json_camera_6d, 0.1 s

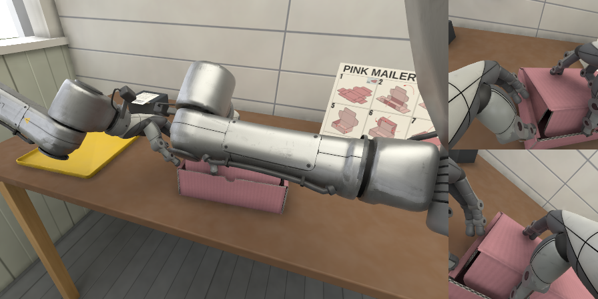R -13 6 583, 0 78 62, 26 -60 76, 104, tips 8 -12 132, 26 114 134, 7 116 135, -11 43 71. L -107 10 590, 64 73 26, -13 44 -89, 45, tips 14 -20 134, 25 -81 135, 7 -81 135, -11 -44 72. Base. Camera 411, 3 -85 -52
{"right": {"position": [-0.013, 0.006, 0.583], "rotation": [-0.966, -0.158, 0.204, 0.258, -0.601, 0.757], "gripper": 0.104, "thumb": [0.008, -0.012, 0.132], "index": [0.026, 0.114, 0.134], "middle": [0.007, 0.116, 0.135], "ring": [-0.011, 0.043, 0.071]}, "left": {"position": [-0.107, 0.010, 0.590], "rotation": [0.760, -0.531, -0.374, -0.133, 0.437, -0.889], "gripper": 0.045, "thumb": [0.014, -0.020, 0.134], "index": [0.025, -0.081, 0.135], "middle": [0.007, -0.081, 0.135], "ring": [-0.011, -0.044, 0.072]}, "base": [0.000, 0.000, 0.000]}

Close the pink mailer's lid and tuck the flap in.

{"right": {"position": [-0.013, 0.013, 0.581], "rotation": [-0.968, -0.154, 0.197, 0.250, -0.587, 0.770], "gripper": 0.094, "thumb": [0.010, 0.001, 0.136], "index": [0.025, 0.110, 0.135], "middle": [0.006, 0.109, 0.136], "ring": [-0.011, 0.043, 0.071]}, "left": {"position": [-0.107, 0.021, 0.595], "rotation": [0.771, -0.529, -0.354, -0.130, 0.414, -0.901], "gripper": 0.045, "thumb": [0.014, -0.021, 0.134], "index": [0.023, -0.082, 0.136], "middle": [0.007, -0.081, 0.135], "ring": [-0.011, -0.044, 0.072]}, "base": [0.000, 0.000, 0.000]}
